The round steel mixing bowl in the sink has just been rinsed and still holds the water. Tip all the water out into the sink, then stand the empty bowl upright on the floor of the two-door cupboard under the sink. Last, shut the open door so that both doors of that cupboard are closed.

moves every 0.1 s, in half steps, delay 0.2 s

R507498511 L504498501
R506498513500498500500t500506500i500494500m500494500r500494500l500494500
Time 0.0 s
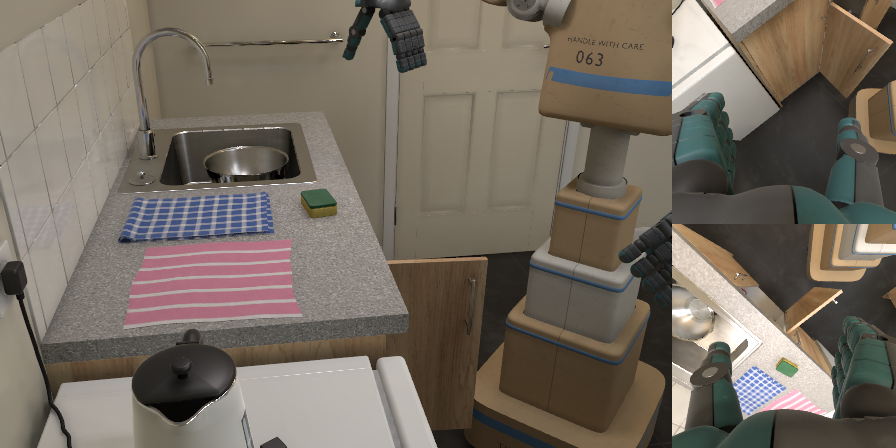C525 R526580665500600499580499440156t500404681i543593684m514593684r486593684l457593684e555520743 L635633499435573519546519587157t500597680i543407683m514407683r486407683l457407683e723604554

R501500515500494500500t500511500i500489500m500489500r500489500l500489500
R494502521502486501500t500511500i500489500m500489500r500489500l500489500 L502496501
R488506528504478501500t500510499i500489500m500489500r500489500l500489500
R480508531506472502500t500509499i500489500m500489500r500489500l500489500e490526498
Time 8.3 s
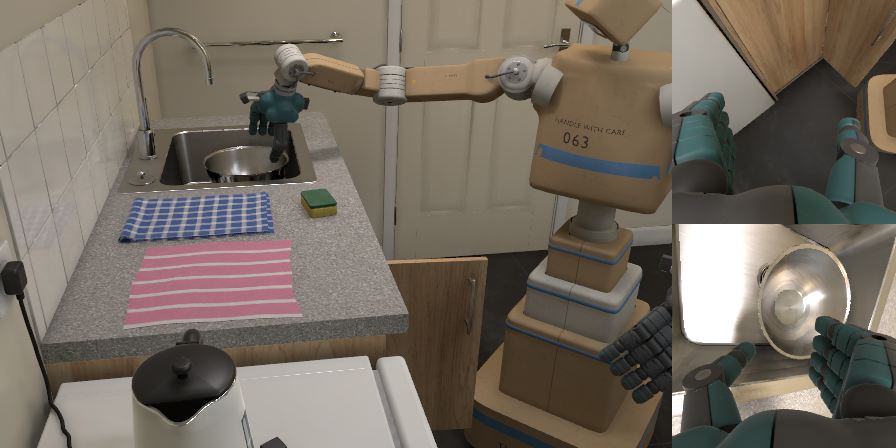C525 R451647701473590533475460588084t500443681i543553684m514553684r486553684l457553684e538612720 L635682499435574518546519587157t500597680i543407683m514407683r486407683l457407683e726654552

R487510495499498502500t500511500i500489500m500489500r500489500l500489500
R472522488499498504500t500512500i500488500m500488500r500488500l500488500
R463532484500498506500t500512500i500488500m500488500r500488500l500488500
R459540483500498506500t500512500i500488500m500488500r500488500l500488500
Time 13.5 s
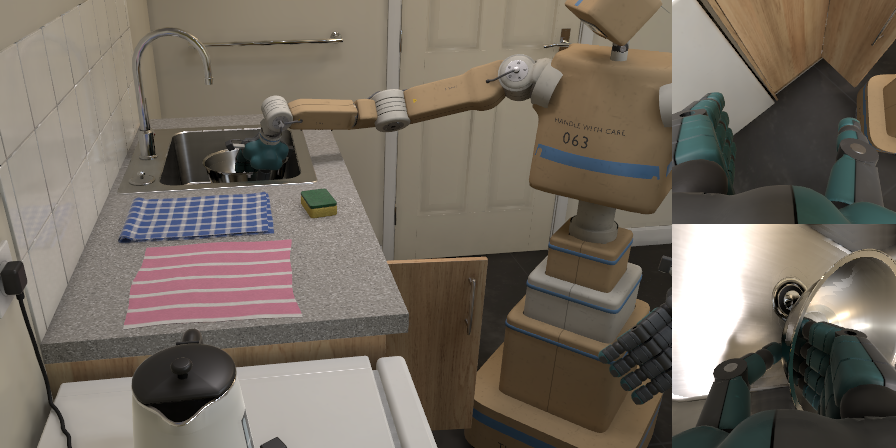C525 R438679698468589532475460588005t500486680i543517684m514517684r486517684l457517684e537625706 L635682499435574519546519587157t500597680i543407683m514407683r486407683l457407683e726655552

R506444502
R506444502t500517492i500489495m500490496r500490496l500489495
R505444504
R506452502
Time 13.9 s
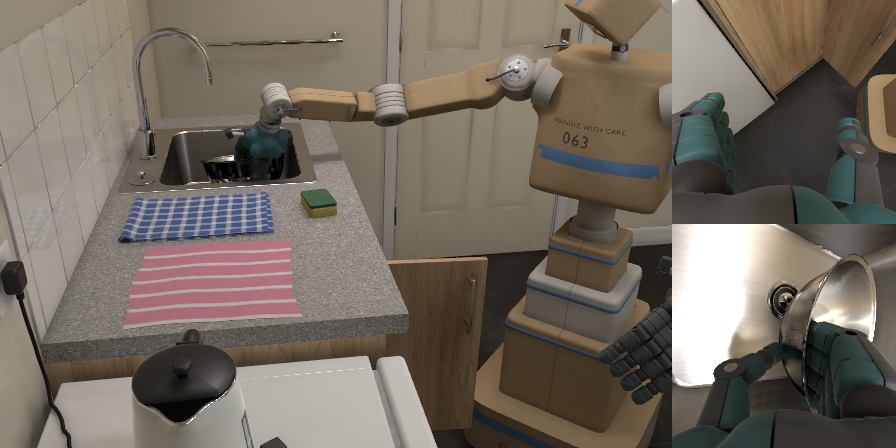C525 R438671698468590531474460588005t500488679i543519684m514518684r486518684l457519684e537621707 L635682499435574519546519587157t500597680i543407683m514407683r486407683l457407683e726655552

R506466502
R506480500
hold
R506492502506500502500
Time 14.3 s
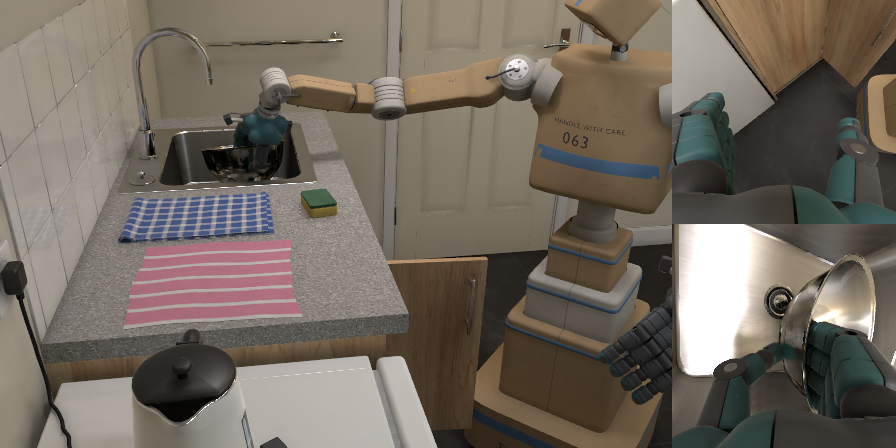C525 R438661698469590530474462589005t500488678i543519684m514519684r486519684l457519684e536617707 L635682499435574519546519587157t500597680i543407683m514407683r486407683l457407683e726655552

hold
R506492500506500502500
hold
R506492502505500504500
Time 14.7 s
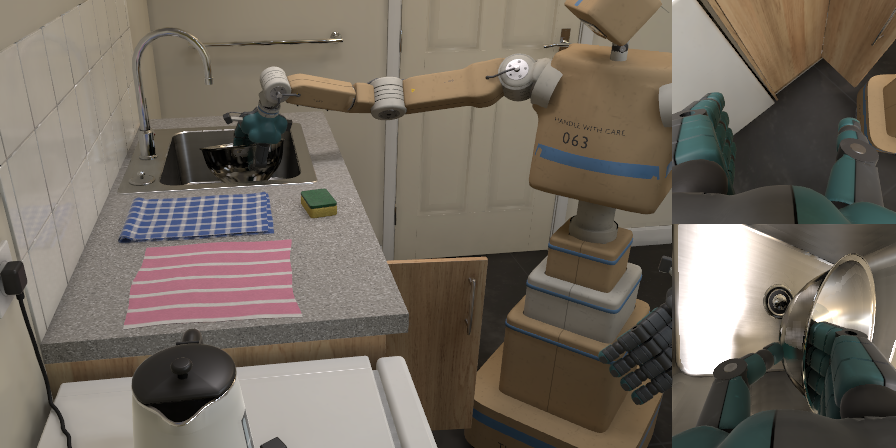C525 R438661698469590531474461588005t500488678i543519684m514518684r486518684l457519684e536617707 L635682499435574519546519587157t500597680i543407683m514407683r486407683l457407683e726655552

hold
Rt500516493i500488495l500488495
R507490498
R508488495499500502500
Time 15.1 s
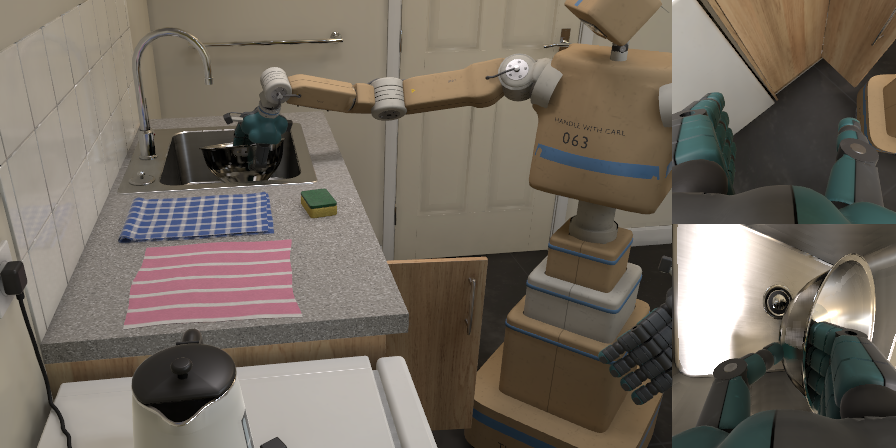C525 R438661698468589531475460588005t500488678i543519684m514518684r486518684l457519684e536617707 L635682499435574519546519587157t500597680i543407683m514407683r486407683l457407683e726655552

R509480488491498501500
R511472483483498500500
R511462474476498502500
R515460471470496500500
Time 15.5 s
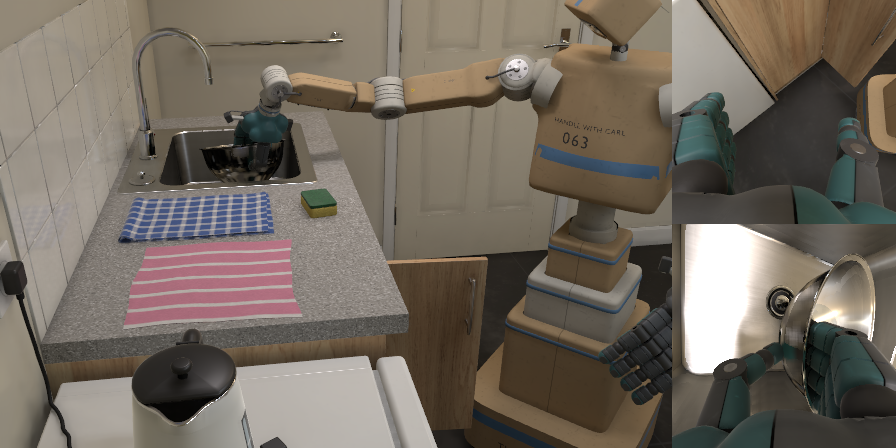C525 R438660697468590529474462589005t500487678i543519684m514518684r486518684l457519684e536616708 L635683499435574519546519587157t500597680i543407683m514407683r486407683l457407683e726655552

R515456471466496500500
R514456473466498500500
R513456477466498500500
R512456483466498500500
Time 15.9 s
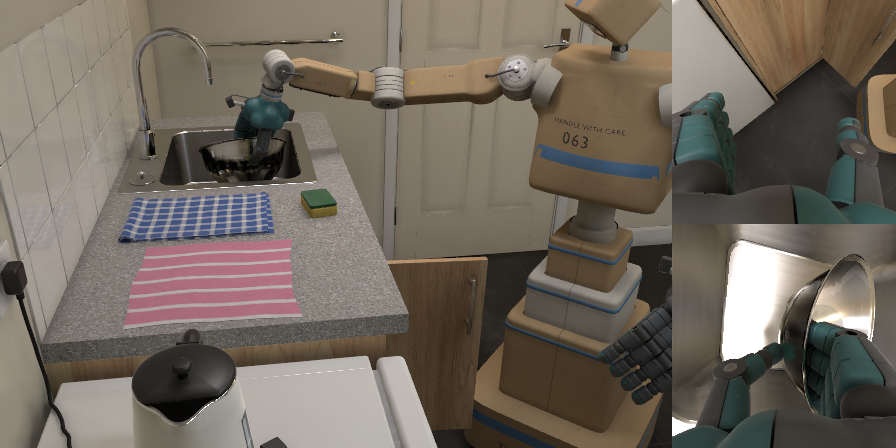C525 R440653689468595505472486595005t500487678i543519684m514518684r486518684l457519684e537611716 L635682499435574519546518587157t500597680i543407683m514407683r486407683l457407683e726655552

R511456493468498501500
R511458498470498500500t500515494i500487495l500487495
R510462502472500501500
R509464503475500499500
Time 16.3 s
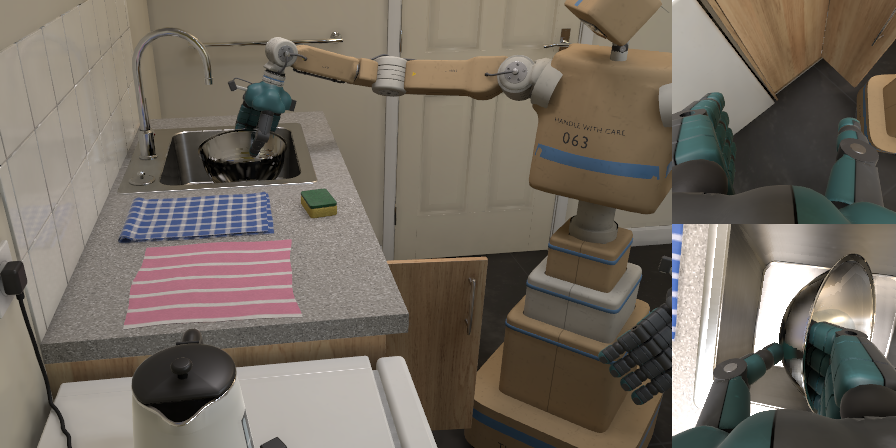C525 R441645685469593479471512595005t500487678i543519684m514518684r486518684l457519684e539604724 L635682499435574519546518587157t500597680i543407683m514407683r486407683l457407683e726655552

R511466506477500500500
R511468506477500500500
R510470508478500501500
R509470510478500501500
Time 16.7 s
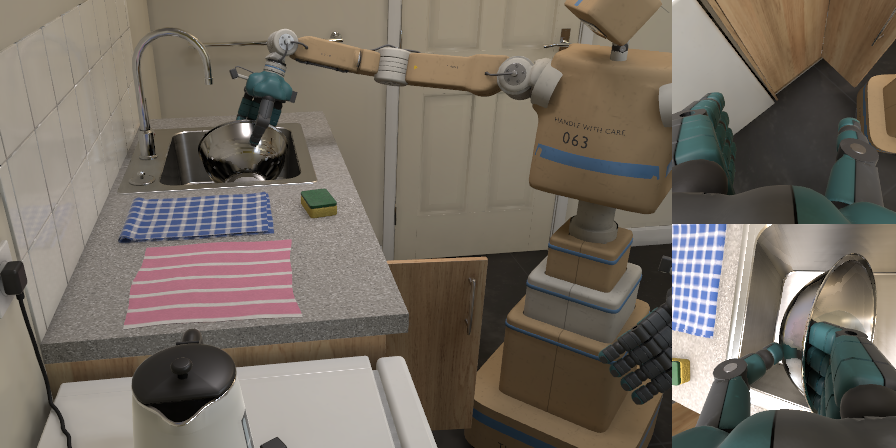C525 R442638685471587460471532590005t500487678i543518684m514518684r486518684l457519684e541599730 L635682499435574519546518587157t500597680i543407683m514407683r486407683l457407683e726655552

R509470510477502500500
R509472510477502500500
R509474510478500501500
R507476509477500500500
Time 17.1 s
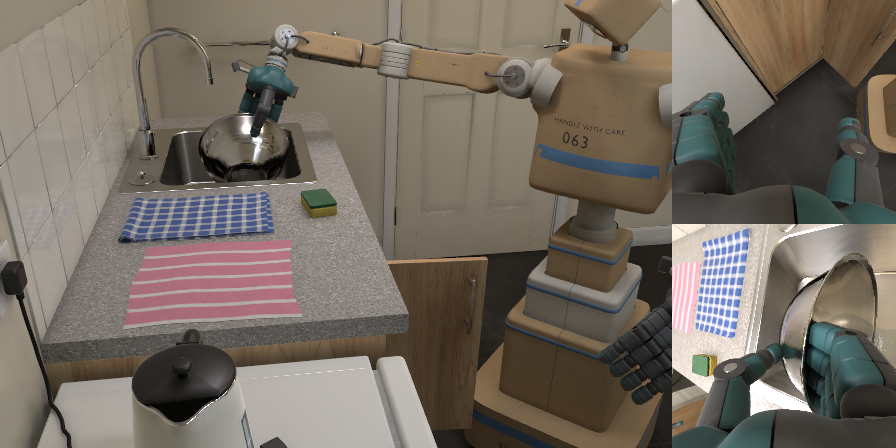C525 R442633686471579446472546584005t500487678i543518684m514518684r486518684l457519684e543596735 L635682499435574519546519587157t500597680i543407683m514407683r486407683l457407683e726655552

R507478509477502500500
R509480512477502498500
R509480512477502498500
R509482510477502500500
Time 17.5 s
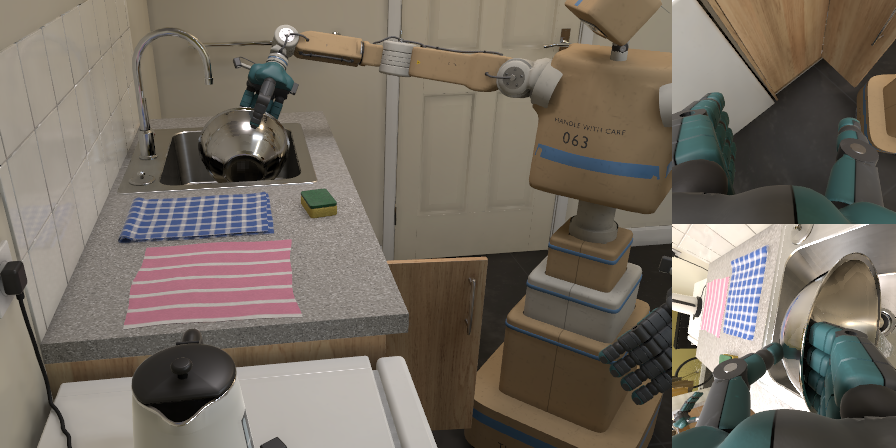C525 R442629687471568433473562574005t500487679i543518684m514518684r486518684l457518684e544595737 L635682499435574519546519587157t500597680i543407683m514407683r486407683l457407683e726655552

R509484512475502499500
R508482513473502499500
R509482510469502497500
R510484512467504497500
